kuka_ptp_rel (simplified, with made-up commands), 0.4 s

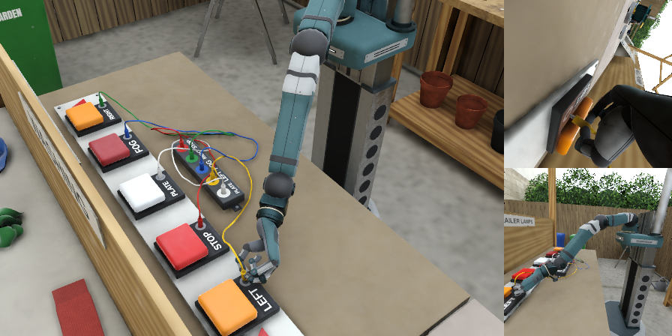R joints -37 91 46 -29 -79, 735 467 65, 93 -4 -37, 3 100 -5, 1, tips 18 35 107, 19 56 109, 7 46 62. Torso joints 779. Base. Camera 1110 1033 1005, -43 -60 -67, -81 59 0

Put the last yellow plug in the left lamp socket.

PTP_REL {A1 -0.02, A2 1.13, A3 -1.33, A4 0.21, A5 0.01}
GRIP(0.1)
